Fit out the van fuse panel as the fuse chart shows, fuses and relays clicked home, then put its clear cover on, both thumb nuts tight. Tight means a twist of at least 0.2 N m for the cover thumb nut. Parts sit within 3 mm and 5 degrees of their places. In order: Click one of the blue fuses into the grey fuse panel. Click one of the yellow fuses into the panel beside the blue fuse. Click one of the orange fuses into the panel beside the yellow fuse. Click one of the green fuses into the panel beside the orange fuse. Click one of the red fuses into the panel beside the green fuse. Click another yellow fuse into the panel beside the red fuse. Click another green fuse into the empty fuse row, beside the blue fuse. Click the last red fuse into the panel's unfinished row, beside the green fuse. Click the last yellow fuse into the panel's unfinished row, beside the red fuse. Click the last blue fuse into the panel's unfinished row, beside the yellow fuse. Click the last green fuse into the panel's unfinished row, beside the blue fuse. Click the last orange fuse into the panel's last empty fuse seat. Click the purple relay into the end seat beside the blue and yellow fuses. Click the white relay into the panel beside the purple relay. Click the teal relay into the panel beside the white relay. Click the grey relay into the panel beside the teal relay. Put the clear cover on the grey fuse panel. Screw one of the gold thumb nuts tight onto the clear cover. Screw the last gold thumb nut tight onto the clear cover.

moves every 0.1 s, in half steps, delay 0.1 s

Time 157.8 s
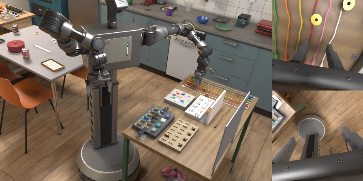C533 R460726576500600500409500458110e407623568 L643789717500600500442500418042e607688753

L562506476
L545526483
L521522493
hold
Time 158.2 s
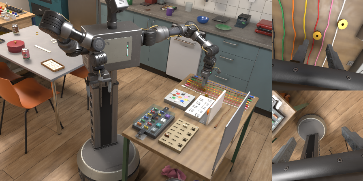C533 R460727576500600500409500458110e407623568 L654790713500600500442500419042e613689744

hold
L498498501
hold
R502500499 L502518499
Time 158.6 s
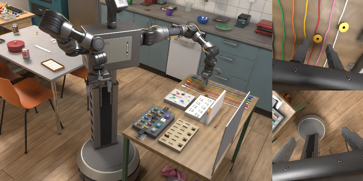C533 R460726576500600500409500458110e407623568 L654790713500600500442500419042e613688744

L502544499
L500560500
L500554500
L500538500
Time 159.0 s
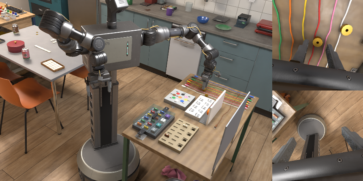C533 R460726576500600500409500458110e407623568 L654799713500600500442500419042e616689739

hold
L498504501
hold
hold
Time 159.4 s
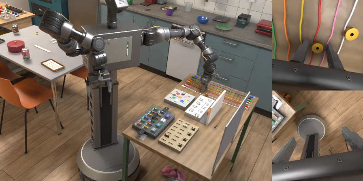C533 R460726576500600500409500458110e407623568 L655802713500600500442500419042e617690738

L500500500500500500460
L500500500500500500460
L500500500500500500460
L500500500500500500472
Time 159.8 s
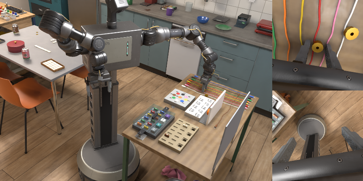C533 R460726576500600500409500458110e407623568 L654802713500600500442500419024e617690738

hold
hold
L497494499
L496470497
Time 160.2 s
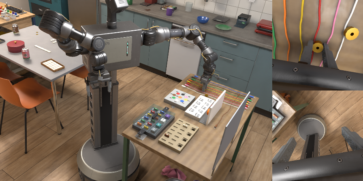C533 R460726576500600500409500458110e407623568 L654802713500600500442500419023e617690738

L492442493
L471424475
L444426453
L422448433
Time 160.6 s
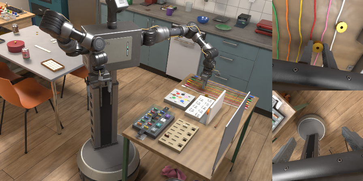C533 R460726576500600500409500458110e407623568 L649790708500600500442500418023e612688745

L414472423
L409490417
L406498416
L403500418
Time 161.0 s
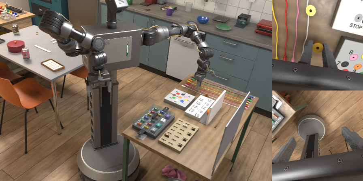C533 R460726576500600500409500458110e407623568 L633786693501600500442501419023e614687743

L403500418
L405498419
L406500416
L406500416
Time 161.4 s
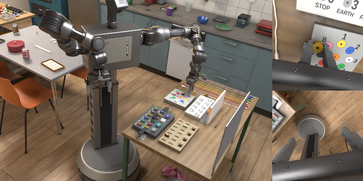C533 R460726576500600500409500458110e407623568 L617786679501600500442500419023e618688734

L407500418
L405500419e530510373
L405498419
L407498418
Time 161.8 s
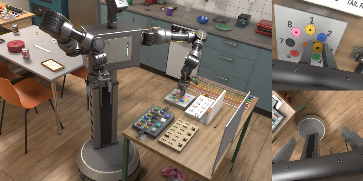C533 R460726576500600500409500458110e407624569 L597786661500600500442500419023e626691707

L405498419
L405500419
L409500421
L421500431e470502362
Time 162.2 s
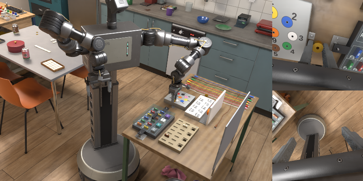C533 R460726576500600500409500458110e407623569 L581786647500600500442500419023e626693684

L435500446e469488385
L463500468e476484429
L485500488e491488471
hold
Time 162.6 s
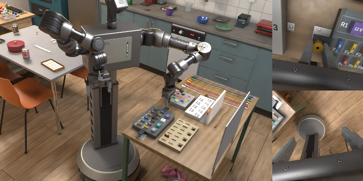C533 R460726576500600500409500458110e407623568 L570786638500600500442501419023e621692660

hold
hold
hold
hold
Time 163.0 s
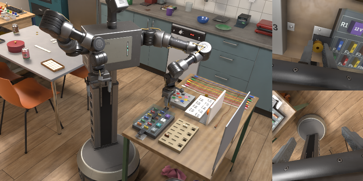C533 R460726576500600500409500458110e407623568 L571786638500600500442500419023e621692660

Le499488494
Le496480488
L500500500e494476485
L500508500500492500500e498492492
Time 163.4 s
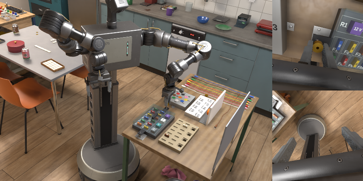C533 R460726576500600500409500458110e407623568 L571787638500600500442500419023e620690659

L500518500500482500500
L500526500500480500500
L500524500
L500518500
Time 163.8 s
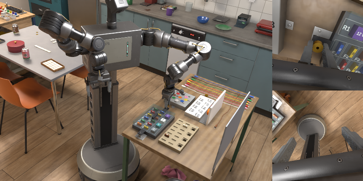C533 R460726576500600500409500458110e407624569 L571791638500600500451500413023e620692658

L498512501
L498508501500526500500
L499504498500568500500
L500502500498602501500
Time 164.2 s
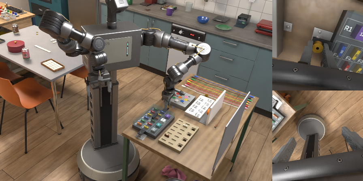C533 R460726576500600500409500458110e407623569 L571792638500600500436500423023e620693658

L500502500498616501500e503498505
L500502500500618500500
L500502500500620500500
L500502500500618500500
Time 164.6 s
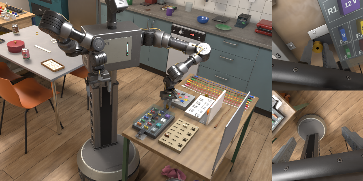C533 R460726576500600500409500458110e407624569 L571792638500600500401500489023e620693658

L500502500500618500500
L500502500500620500500e502496499
L500502500500618500500
L500502500500616500500
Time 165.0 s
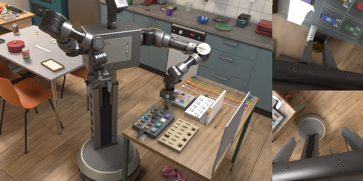C533 R460726576500600500409500458110e407623568 L570792638500600500421500562023e620693658

L500502500500618500500
L500502500500620500500
L500502500500620500500e502498499
L500502500500618500500
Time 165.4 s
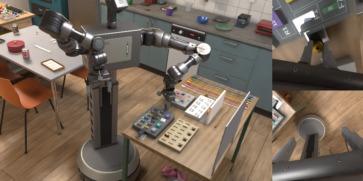C533 R460726576500600500409500458110e407623568 L570792638500600500487500599023e620693659

L500502500500618500500
L500502500498596501500
L500502500498562501500
L500502500500534500500
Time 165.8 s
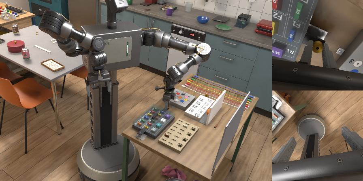C533 R460726576500600500409500458110e407624569 L570792638500600500545500590023e620694659

L499502498500524500500
L499502498500522500500
L499500498498520501500e500496500
L499500498498520501500
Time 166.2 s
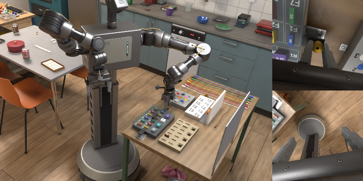C533 R460726576500600500409500458110e407623569 L570792638500600500559500581023e620694659

L499500498500520500500
L499500498500522500500e500494496
L495502498498522501500e490478481
L487502498500522500500e469432433
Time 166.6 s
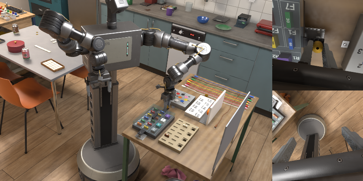C533 R460726576500600500409500458110e407624569 L570792638500600500571500571023e619692657

L493500499499516498500e454408413
L496498500e462430436
L497498499500502500500
hold
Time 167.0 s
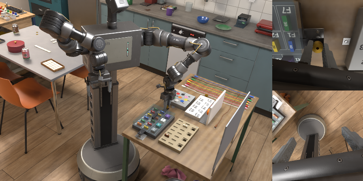C533 R460727576500600500409500458110e407624569 L571792638500600500576500566023e614679647

hold
L501500502
hold
hold
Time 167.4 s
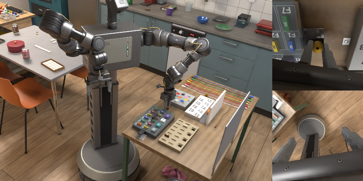C533 R460726576500600500409500458110e407624569 L571792638500600500576500565023e614679646

hold
L500500500500500500511
hold
hold
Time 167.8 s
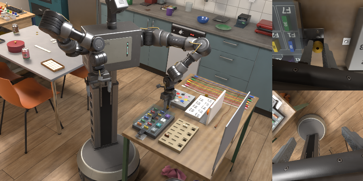C533 R460726576500600500409500458110e407624569 L571792638500600500576500565034e614679646

hold
hold
L498500501501474502500e512516519
L499500498499430503500e528544540
L499498498501394502500e532566557
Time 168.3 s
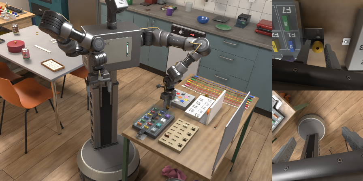C533 R460726576500600500409500458110e407624569 L570792638500600500568500573034e616682650

L502498499500378500500e528566553
L503496501500376500500
L500498500500376500500
L499496498500376500500
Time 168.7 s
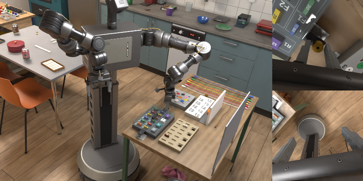C533 R460726576500600500409500458110e407624569 L571792638499600500507500600034e619690657

L498500501500376500500
L500500500500376500500e498496496
L500500500500376500500
L502498499500376500500
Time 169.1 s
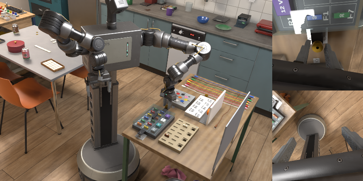C533 R460726576500600500409500458110e407624569 L570792638500600500425500566034e619690657

L500500500500376500500
L500500500500378500500e500502500
L498500501500378500500
L500500500501376502500e496496497
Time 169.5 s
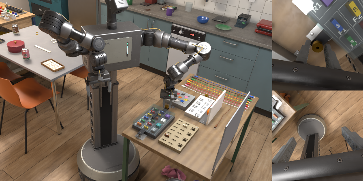C533 R460726576500600500409500458110e407624569 L571792637500600500400500490034e619691657

L500500500501376502500
L500500500500376500500
L499498503500378500500
L500500500500378500500e499500498
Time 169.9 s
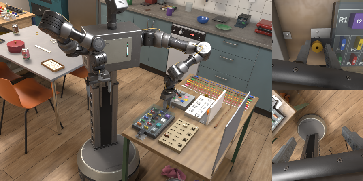C533 R460726576500600500409500458110e407624569 L571792638500600500439500420034e619691657

L500500500501376502500
L500500500501376502500e495492496
L500500500501376502500
L500498500500376500500
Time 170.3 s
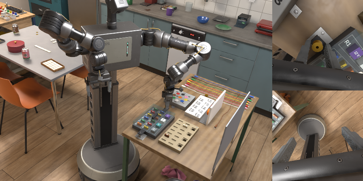C533 R460726576500600500409500458110e407624569 L571792638499600500506500400034e620691657

L498500501502376499500
L498500501502378499500
L500500500500376500500e499500498
L500500500500376500500
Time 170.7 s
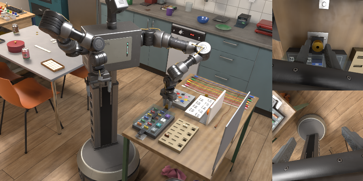C533 R460726576500600500409500458110e407624569 L570792638500600500583500445034e619691657

L500500500500378500500
L500500500501406502500e502500504
L500500500498448501500
hold
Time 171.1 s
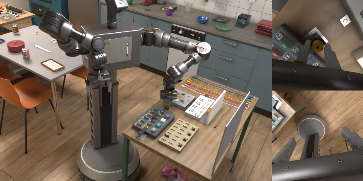C533 R460726576500600500409500458110e407624569 L571792638500600500599500512034e619691657

L500500500500498500466
hold
hold
hold
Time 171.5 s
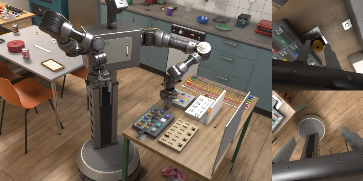C533 R460726576500600500409500458110e407624569 L571792638500600500599500516027e619691657

hold
hold
hold
L498500501500528500500
L498500501500572500500
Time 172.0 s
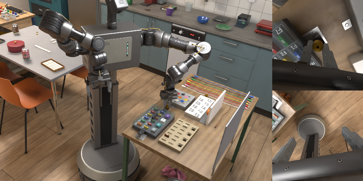C533 R460726576500600500409500458110e407624569 L571792638500600500599500511024e619691657

L500500500500608500500e499498498
L500500500500622500500
L500500500499622498500
L500500500499622498500e501500497
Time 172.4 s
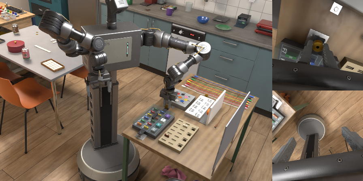C533 R460726576500600500409500458110e407624569 L570792638500600500580500440024e619691657

L500500500500622500500
L500500500500622500500e501496497
L502500499499624498500
L502500499497624499500
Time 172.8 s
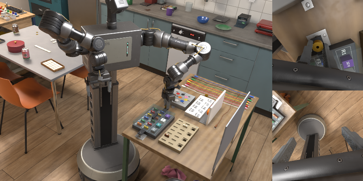C533 R460726576500600500409500458110e407624569 L570792638500600501512501401024e619691657

L502500499498622501500e502496504
L502500499498622501500
L502500499499622498500
L501500497497620499500
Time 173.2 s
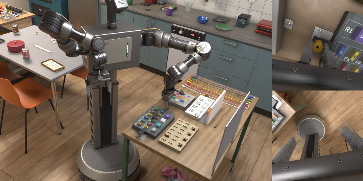C533 R460726576500600500409500458110e407624569 L570792638500600501437500423024e619691657

L501500497497624499500e501500502
L501500497498624501500
L501500497498624501500
L501500497498620501500e499498503
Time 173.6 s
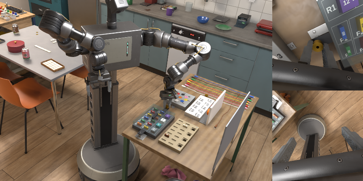C533 R460726576500600500409500458110e407624569 L571792638500600500401500483024e619691657

L499500498498620501500
L499500498498622501500
L498500496498622501500
L498500496498622501500e501498502
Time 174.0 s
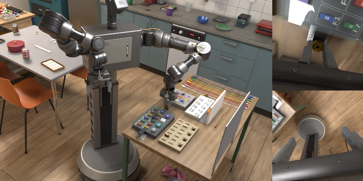C533 R460726576500600500409500458110e407624569 L571792638500600500420500560024e619691657

L498500496498622501500
L499500498500622500500
L497500499500624500500
L497500499500622500500e501498497
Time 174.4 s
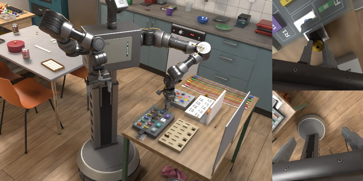C533 R460726576500600500409500458110e407624569 L571792638500600500498500600024e619691657

L497500499498622501500
L497500499500622500500
L497500499500594500500
L497500499500552500500
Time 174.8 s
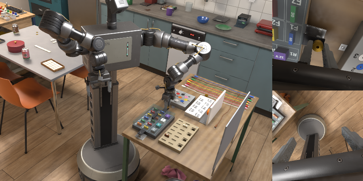C533 R460726576500600500409500458110e407624569 L571792638500600500567500574024e619691657

hold
hold
L498500501500500500510
hold
hold
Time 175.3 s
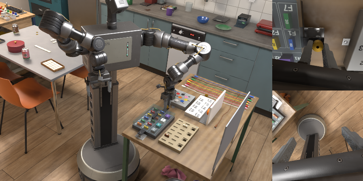C533 R460726576500600500409500458110e407624569 L571792638500600500573500569024e619691657

hold
hold
L500498500500470500500e502496499
L500498500500428500500
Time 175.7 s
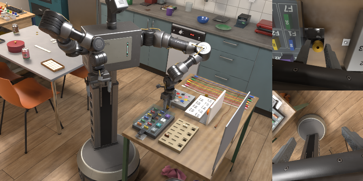C533 R460726576500600500409500458110e407624569 L570792638500600500572500569034e619691657

L500500500500392500500e502496499
L500500500500382500500
L500500500500378500500
L500500500500378500500e502498499
